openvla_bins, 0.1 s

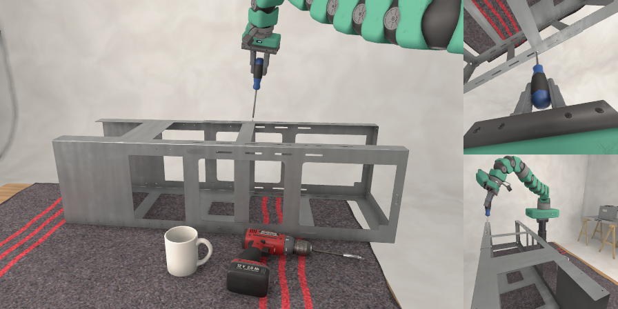R 88 -275 1123, -1 74 68, -94 -23 23, 28. Camera 1257, 0 -95 -30

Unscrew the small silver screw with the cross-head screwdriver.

129 129 131 127 128 128 43
